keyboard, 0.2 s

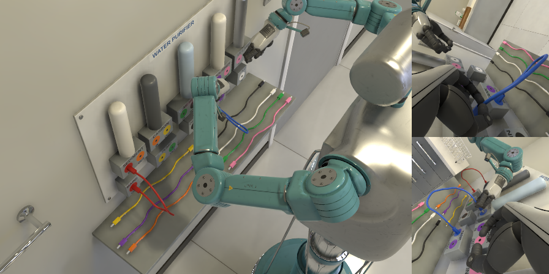R 151 1095 1101, -33 94 3, -67 -21 -71, 7, tips 18 31 106, 18 63 108, 6 44 74. L 22 1141 960, -26 94 20, -61 0 -80, 0, tips 18 -36 107, 19 -51 108, 7 -45 62. Base. Camera 2273, 0 81 58, 100 0 0

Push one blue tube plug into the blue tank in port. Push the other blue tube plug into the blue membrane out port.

L> a3 w4
